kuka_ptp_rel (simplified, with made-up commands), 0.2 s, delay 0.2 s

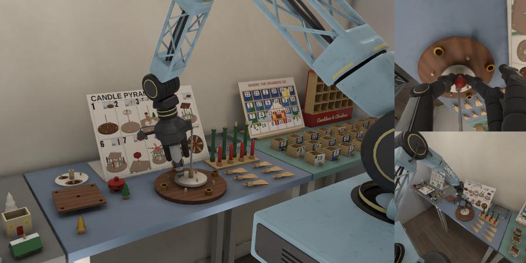R joints -17 43 -12 102 -7 40 41, 719 32 70, -3 -22 -97, 89 -46 8, 11, tips 0 -19 175, 30 95 176, 0 15 177, -30 95 176. Torso joints 454. Camera -199 604 534, 78 -54 -30, -56 -83 3

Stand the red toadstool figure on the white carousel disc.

PTP_REL {A1 0.04, A2 0.37, A3 0.02, A4 0.30, A5 0.05, A6 -0.90, A7 0.08}
GRIP(0.0)
